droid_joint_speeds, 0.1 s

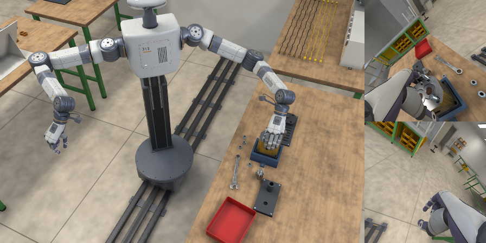R joints 75 90 -79 112 52 -76 78, 474 -530 218, 0 0 -100, 65 -76 0, 12, tips 15 28 124, 15 66 125, 6 43 74, -10 40 66, -22 39 60. L joints 52 57 -43 64 92 -65 -45, 625 454 142, 0 0 -100, -78 62 0, 96, tips 15 10 123, 21 -103 125, 4 -104 126, -13 -105 122, -28 -102 104. Torso joints 816. Base. Camera 1525 -187 1372, -67 15 -73, 25 97 -3

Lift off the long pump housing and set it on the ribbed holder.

[0.00, 0.00, 0.00, 0.00, 0.00, 0.00, 0.00, 0.88, 0.000, 0.000, 0.000, 0.000, 0.000, 0.000, 0.000, 0.000, 0.000, 0.000, 0.000, 0.000, 0.000, 0.000, 0.000, -0.02, -0.02, 0.00, -0.02, 0.00, 0.02, -0.02, 0.00, 0.000, 0.000, 0.000, 0.000, 0.000, 0.000, 0.000, 0.000, 0.000, 0.000, 0.000, 0.000, 0.000, 0.000, 0.000, 0.000, 0.000, 0.000, 0.00]
